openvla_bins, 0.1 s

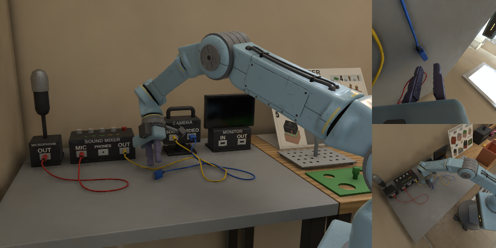R -80 94 929, 13 92 -38, 69 -36 -63, 22. Camera 372, 0 -97 -24

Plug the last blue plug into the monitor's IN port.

128 128 128 128 128 128 77
